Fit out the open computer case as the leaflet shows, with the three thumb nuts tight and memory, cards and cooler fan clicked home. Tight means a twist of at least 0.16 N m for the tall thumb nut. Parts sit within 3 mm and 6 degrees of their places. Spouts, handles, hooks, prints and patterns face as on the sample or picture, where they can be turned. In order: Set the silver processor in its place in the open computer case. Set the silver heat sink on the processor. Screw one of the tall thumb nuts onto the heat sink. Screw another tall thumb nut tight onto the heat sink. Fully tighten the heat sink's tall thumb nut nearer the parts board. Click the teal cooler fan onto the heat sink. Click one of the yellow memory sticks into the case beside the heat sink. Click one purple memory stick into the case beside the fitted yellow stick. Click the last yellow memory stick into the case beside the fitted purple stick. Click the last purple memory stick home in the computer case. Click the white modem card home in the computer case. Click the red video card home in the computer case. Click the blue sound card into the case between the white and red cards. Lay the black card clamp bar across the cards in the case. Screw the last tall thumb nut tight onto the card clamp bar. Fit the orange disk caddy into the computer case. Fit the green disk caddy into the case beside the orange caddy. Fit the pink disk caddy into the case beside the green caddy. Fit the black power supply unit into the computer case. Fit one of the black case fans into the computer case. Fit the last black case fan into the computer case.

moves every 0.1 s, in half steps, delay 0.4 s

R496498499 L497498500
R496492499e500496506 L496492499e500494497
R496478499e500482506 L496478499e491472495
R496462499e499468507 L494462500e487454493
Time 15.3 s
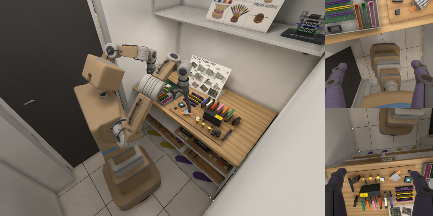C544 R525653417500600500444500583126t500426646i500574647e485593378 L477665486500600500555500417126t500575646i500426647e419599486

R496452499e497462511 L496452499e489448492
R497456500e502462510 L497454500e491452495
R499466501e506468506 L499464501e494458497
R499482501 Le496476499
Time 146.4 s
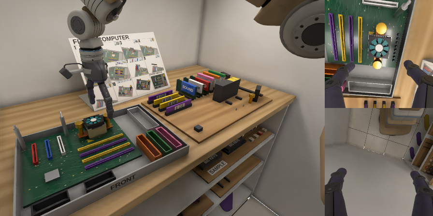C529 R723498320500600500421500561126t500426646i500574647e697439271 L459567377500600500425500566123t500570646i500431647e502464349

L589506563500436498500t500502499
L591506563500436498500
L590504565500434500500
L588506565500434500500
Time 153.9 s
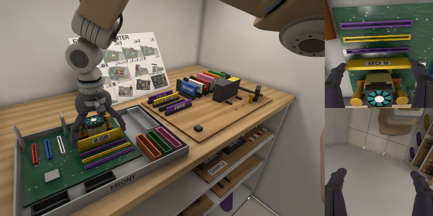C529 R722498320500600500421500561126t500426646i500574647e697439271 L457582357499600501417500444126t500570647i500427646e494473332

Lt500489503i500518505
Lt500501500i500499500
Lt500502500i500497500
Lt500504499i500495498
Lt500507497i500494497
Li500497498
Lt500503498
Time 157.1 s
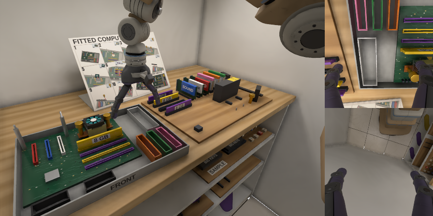C529 R723498320500600500421500561126t500426646i500574647e698439271 L488571383499600500420499440126t500581642i500419643e501463342

L585504568502496498500
L580510563
L559518546500498500500
L537520529
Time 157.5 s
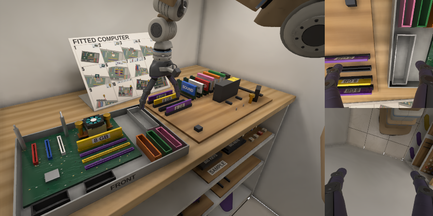C529 R723498320500600500421500561126t500426646i500574647e698439270 L506571399500600500421500439126t500581642i500419643e503467354

L516512512
hold
hold
hold
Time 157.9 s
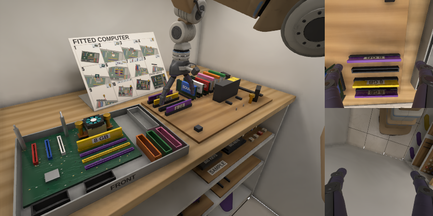C529 R723498320500600500421500561126t500426646i500574647e698438270 L519576410500600499422500437126t500581642i500419643e505476365

L500508498
L500522500
L500526498502502500500
L499522496
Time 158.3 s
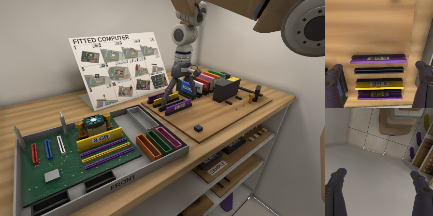C529 R723498320500600500421500561126t500426646i500574647e698438270 L520576410500600500422500437126t500581642i500419643e505477366

L501512496
hold
hold
L498496498
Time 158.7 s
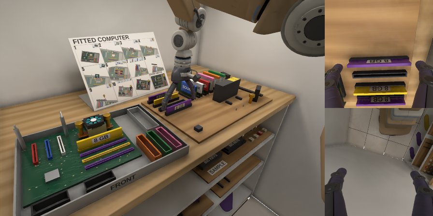C529 R723498320500600500421500561126t500426646i500574647e698438270 L520582410500600500422500438126t500581642i500419643e505480367

Lt500493504i500505503
hold
Lt500494503i500505503
Li500506502
Li500506501
Lt500503498i500501500
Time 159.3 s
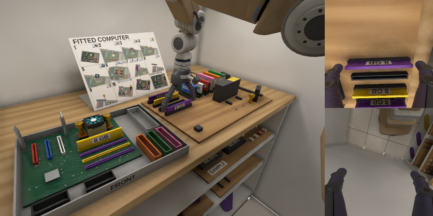C529 R723498320500600500421500561126t500426646i500574647e698438270 L520582410500600501422500438126t500578644i500421644e505480367

Lt500486504i500522506
Lt500468506i500548506
L501494496t500456505i500569499
L501480496t500457505
L497462493t500453504i500571495
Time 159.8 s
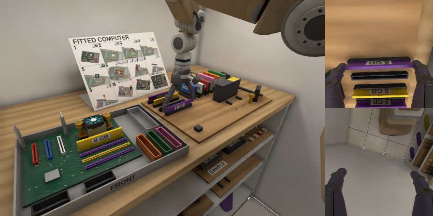C529 R723498320500600500421500561126t500426646i500574647e698438270 L520582410500600501422500438126t500576645i500426646e505480367

L479450475
L457444454
L437454435500502500500
L425470424498504500500
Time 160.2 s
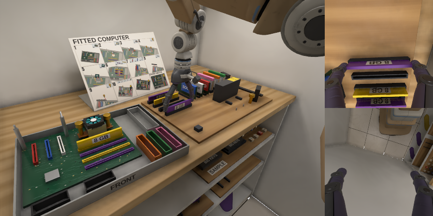C529 R723498320500600500421500561126t500426646i500574647e698438270 L520580410500600501422500438126t500572646i500429647e505478366

L421482421
L420486419500502500500
L420486419500504500500
L420486419
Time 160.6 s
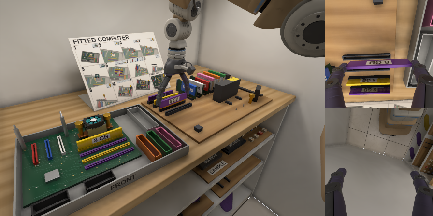C529 R723498319500600500421500561126t500426646i500574647e698438270 L509570400500600501421500439126t500572646i500429647e503466353

L420488419500502502500
L422492419500502502500
L423502422
L421514421500504502500
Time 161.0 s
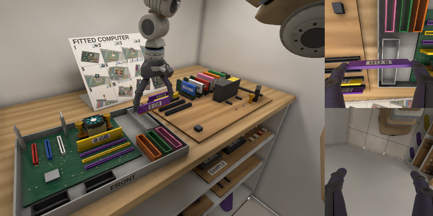C529 R723498320500600500421500561126t500426646i500574647e698439271 L492568383500600501420501441126t500572646i500429647e501460338

L426528426
L435538432498502502500
L452538448
L470532469
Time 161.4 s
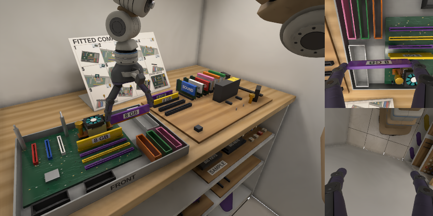C529 R723498320500600500421500561126t500426646i500574647e697439271 L474568365500600501419501442126t500572646i500429647e500461329

L488516487
L497502495
hold
hold
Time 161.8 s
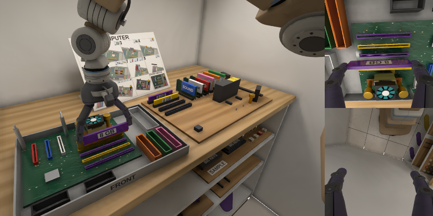C529 R722498320500600500421500561126t500426646i500574647e697439271 L462576353500600500418500443126t500572646i500429647e496468327

hold
hold
L500498498
hold
hold
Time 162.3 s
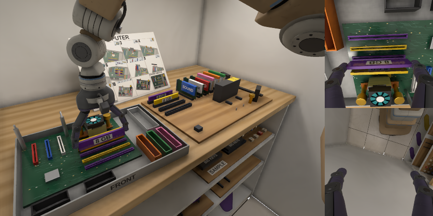C529 R723498320500600500421500561126t500426646i500574647e698439271 L461578352500600500418500443126t500572646i500429647e495468327

hold
L503504497504502501500
L503510495506502501500
L501512496504502501500
L501512496
L500512498
L500512498
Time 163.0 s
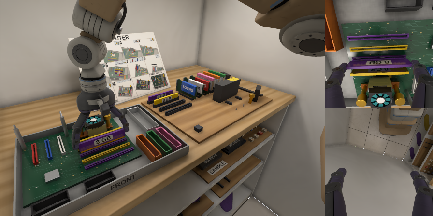C529 R723498320500600500421500561126t500426646i500574647e698439271 L461580352499600502417500444126t500572646i500429647e495469325

L500516498
L500522498
L500526498
L500528498
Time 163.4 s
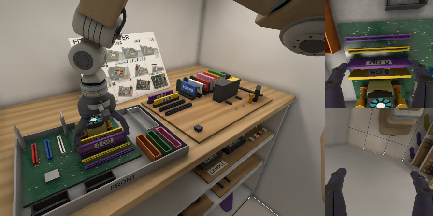C529 R723498320500600500421500561126t500426646i500574647e697439271 L461582352498600502417500444126t500572646i500429647e494471326

L502528498
L502528500
hold
hold
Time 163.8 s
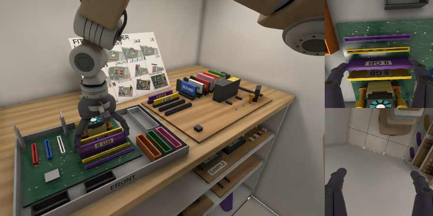C529 R723498319500600500421500561126t500426646i500574647e697439271 L461583352498600503417500444126t500571646i500428646e494472326

L502514500
L502504500
L502498500
L502490500
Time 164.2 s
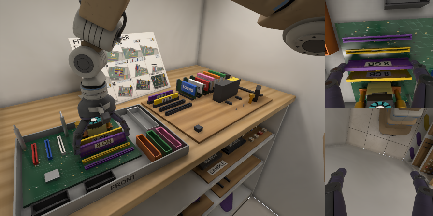C529 R723498319500600500421500561126t500426646i500574647e697439271 L461583352499600503417500444126t500571646i500427645e493472326

L502490498
hold
hold
hold
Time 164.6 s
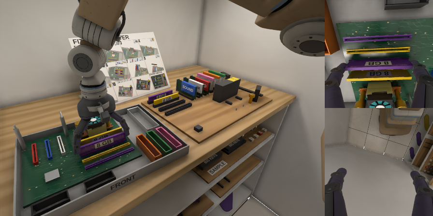C529 R722498320500600500421500561126t500426646i500574647e697439271 L461582352499600502417501444126t500571646i500428646e494471326

Lt500465505i500555503
Lt500488503i500518505
Lt500501500i500499500
Lt500503500i500497500
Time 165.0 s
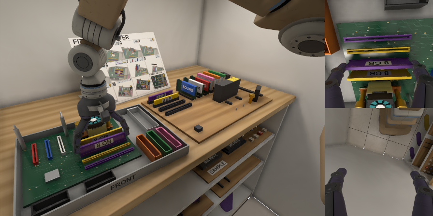C529 R722498320500600500421500561126t500426646i500574647e698439271 L461582352499600502417501444126t500572646i500428646e494471325

Lt500504499i500496499
Lt500506498i500494498
Lt500505497i500496498
Lt500503498i500498499
L500498498t500500499
Lt500499500
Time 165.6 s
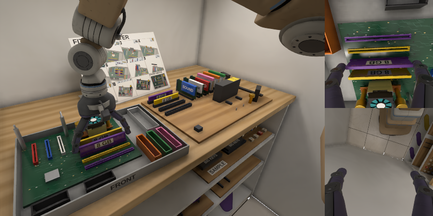C529 R723498319500600500421500561126t500426646i500574647e698439271 L461582352499600502417501444126t500578645i500423645e494470325

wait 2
L500496498
L500484498
L501472496498500498500
L501468496
L498470498498500500500
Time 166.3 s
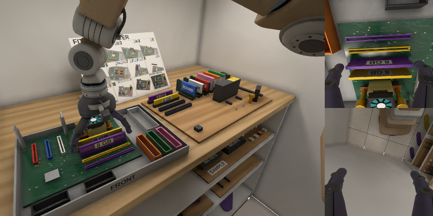C529 R723498320500600500421500561126t500426646i500574647e698439271 L461582352499600502417500444126t500580643i500421644e494470326

L500480498498500500500
L500492498
hold
hold
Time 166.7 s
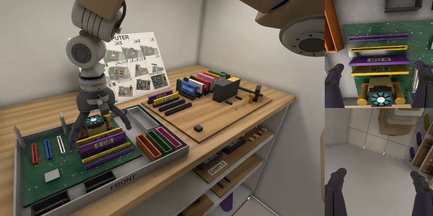C529 R723498320500600500421500561126t500426646i500574647e698439271 L461577352500600501417501444126t500580643i500421644e496467326

L512484513t500502499i500498499
L524470532
L537470555500498500500
L547476574500496500500
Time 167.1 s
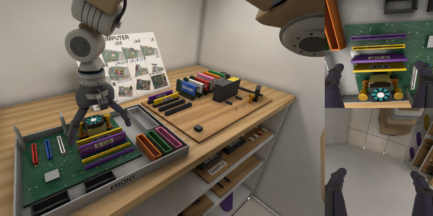C529 R723498320500600500421500561126t500426646i500574647e698439271 L461575352500600500417500444126t500580643i500421644e496466326

L555484584
L557490584500498498500
L557494586500498498500
L557498586500496500500
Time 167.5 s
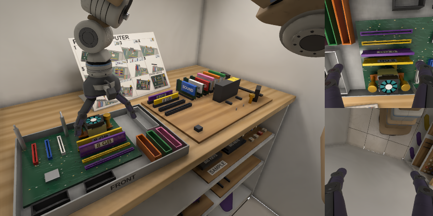C529 R723498319500600500421500561126t500426646i500574647e698439271 L467570361500600500418500443126t500581642i500419643e499462331

L557500586502496500500
L555502586
L555502586502498498500
L557502586500496500500
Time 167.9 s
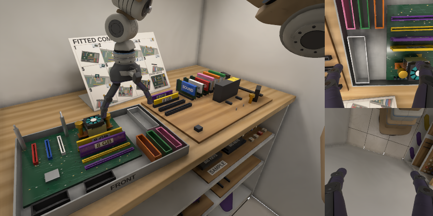C529 R723498320500600500421500561126t500426646i500574647e698439271 L479569381500600500419500442126t500581642i500419643e500463343

L557502586
L557504586502498500500
L556510582
L551514575502498498500
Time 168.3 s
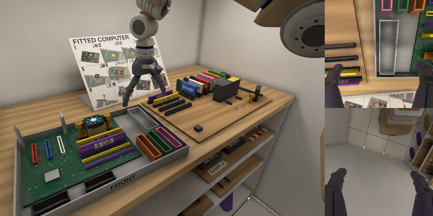C529 R723498320500600500421500561126t500426646i500574647e698439270 L491570400500600500420500440126t500581642i500419643e503469356

L537520555
L522522531502498500500
L512510513
hold
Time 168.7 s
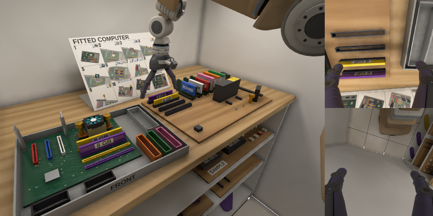C529 R723498320500600500421500561126t500426646i500574647e698438270 L503572419500600499421499439126t500581642i500419643e509479371

hold
L501496496
hold
hold
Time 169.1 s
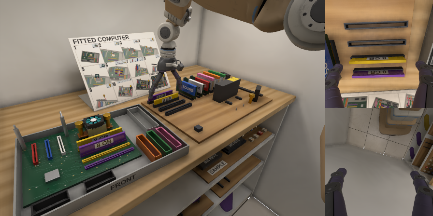C529 R723498320500600500421500561126t500426646i500574647e698438270 L507576426500600500422499437126t500581642i500419643e512483375

hold
L502496492
hold
L499496494
hold
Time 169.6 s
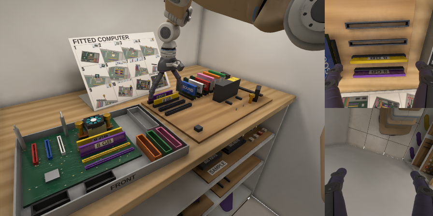C529 R723498320500600500421500561126t500426646i500574647e698438270 L507576426500600500422500438126t500581642i500419643e511483375

hold
hold
hold
hold
L500508498
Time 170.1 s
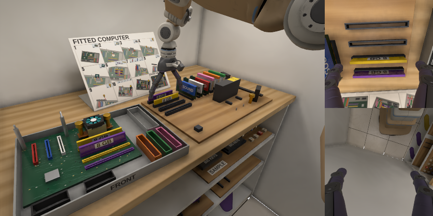C529 R723498320500600500421500561126t500426646i500574647e698438270 L507576426500600500422500438126t500581642i500419643e511483375

L500520498500502498500
L500526498
L501522496500500500500
L501512496
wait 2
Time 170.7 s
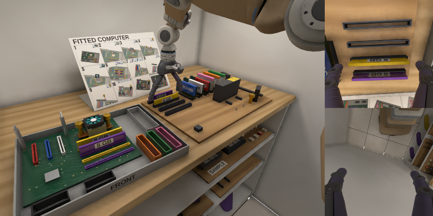C529 R723498320500600500421500561126t500426646i500574647e698438270 L507580426501600500421500438126t500581642i500419643e511485376

L499494494
hold
hold
Lt500493504i500507504
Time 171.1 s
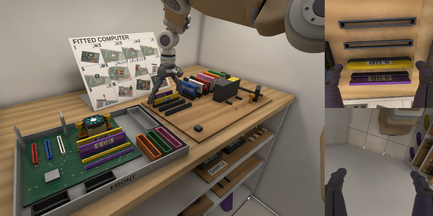C529 R723498320500600500421500561126t500426646i500574647e698438270 L508582426500600500422500438126t500581642i500419643e512487377

hold
Lt500494503i500507503
Li500507501
Lt500503499i500502501
Lt500487504i500525507
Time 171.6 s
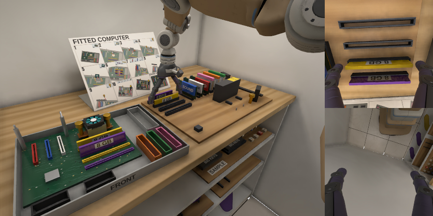C529 R723498320500600500421500561126t500426646i500574647e698438270 L507582426500600500422500438126t500578644i500422645e512487376

Lt500469506i500551505
Lt500456505i500571498
L499496494
L499482494t500454505i500571494
L498464491e503474495
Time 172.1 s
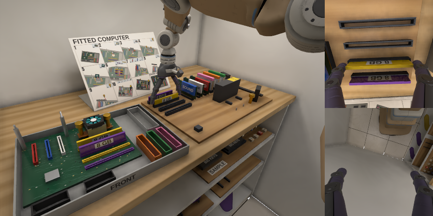C529 R723498320500600500421500561126t500426646i500574647e698438270 L508582426500600500421500438126t500574646i500428647e512486376

L488448471e491458477
L473442447500502500500e477446454
L460452422e469444438
L451470405500502500500
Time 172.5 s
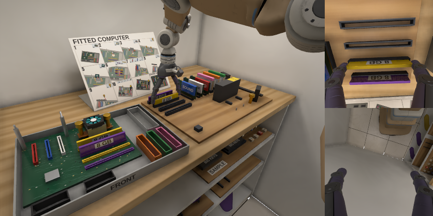C529 R723498320500600500421500561126t500426646i500574647e697439270 L507580426500600500421500438126t500573646i500430647e512484376

L447482398
L446488400498502500500
L446488400
L448488400498502502500
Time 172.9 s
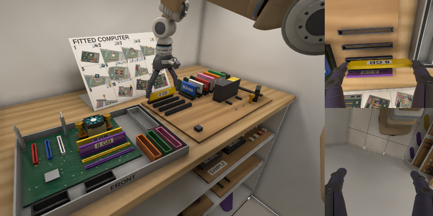C529 R723498320500600500421500561126t500426646i500574647e698438270 L501570414500600500421501439126t500574646i500430647e505472361

L448488400498504502500
L450488403
L446492400500502500500e504478446
L446494400500502500500
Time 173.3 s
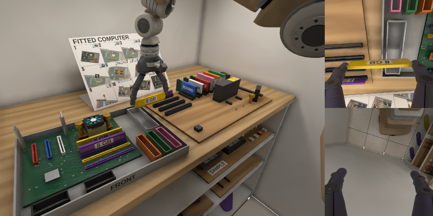C529 R723498320500600500421500561126t500426646i500574647e698438270 L489568392501600500420501440126t500574646i500430647e501464345

L446496400
L449502405500502500500
L453524414500504502500
L463544428
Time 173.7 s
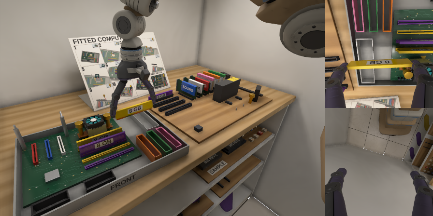C529 R723498320500600500421500561126t500426646i500574647e697439271 L478567371500600500419500442126t500574646i500430647e501459332

L474546451
L486536472
L495520487
hold
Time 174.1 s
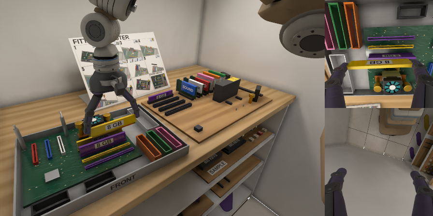C529 R723498319500600500421500561126t500426646i500574647e697439271 L467571352500600500418500443126t500574646i500430647e499462323

hold
L501496496
L501498496
L500504498
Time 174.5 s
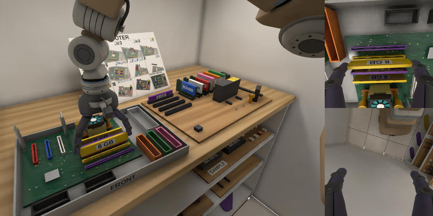C529 R723498320500600500421500561126t500426646i500574647e697439271 L464578347500600500417500444126t500574646i500430647e496466322

L502510498502502500500
L502512498
L503514497
L500514498
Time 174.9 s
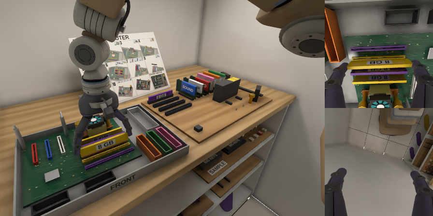C529 R723498320500600500421500561126t500426646i500574647e697439271 L464578346500600500418500443126t500574646i500430647e496466322

L500512498
L500516498
L500520498
L500526498
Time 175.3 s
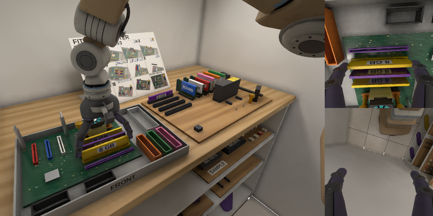C529 R723498320500600500421500561126t500426646i500574647e697439271 L465581347499600501417500444126t500574646i500430647e495468322

L500528498
hold
L500526498
hold
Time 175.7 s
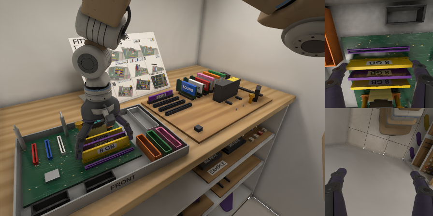C529 R723498319500600500421500561126t500426646i500574647e697439271 L465582347499600501417499444126t500573646i500429647e495469323

hold
L502516498
L502506498
L500498498
L500492498
